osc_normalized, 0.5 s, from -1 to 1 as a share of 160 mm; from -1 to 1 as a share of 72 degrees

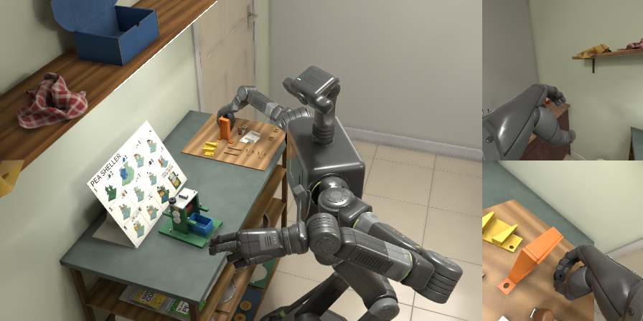R 193 -816 29, 0 0 -100, 86 -52 0, 18, tips 15 29 124, 24 61 125, 6 62 125, -10 41 58, -21 40 53. L 333 418 509, 61 -45 -66, -80 -35 -50, 61, tips 15 -8 124, 24 -85 125, 6 -85 125, -10 -40 66, -21 -39 59. Base. Camera 406 1268 1382, -11 -80 -59, -99 16 -3

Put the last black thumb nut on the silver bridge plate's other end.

[0.026, 0.076, 0.535, 0.000, 0.000, 0.000, 0.93, 0.000, 0.000, 0.000, 0.000, 0.000, 0.000, 0.000, 0.000, 0.000, 0.000, 0.000, 0.000, 0.000, 0.000, 0.000, 0.000, 0.000, 0.000, 0.000, 0.000, 0.000, -0.28, 0.000, 0.000, 0.000, 0.000, 0.000, 0.000, 0.000, 0.000, 0.000, 0.000, 0.000, 0.000, 0.000, 0.000, 0.000, 0.000, 0.000, 0.000]
